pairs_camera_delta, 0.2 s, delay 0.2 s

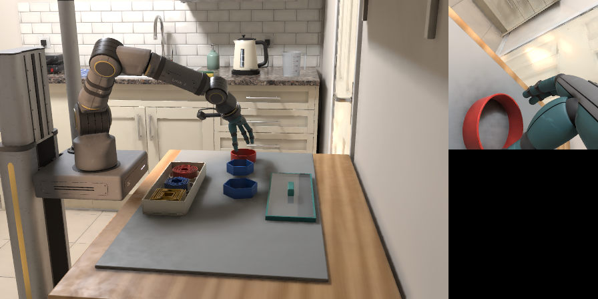R 58 -15 1550, 23 96 17, 44 -26 86, 81, tips 13 -11 103, 18 89 104, 3 89 105. Base. Camera 487, -1 -96 -28

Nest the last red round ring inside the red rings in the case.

position x=+0 y=+22 z=+6 thumb thumb_x=+0 thumb_y=+0 thumb_z=+0 index index_x=+0 index_y=+0 index_z=+0 middle middle_x=+0 middle_y=+0 middle_z=+0 | base forward=+0 left=+0 turn_left=+0.0
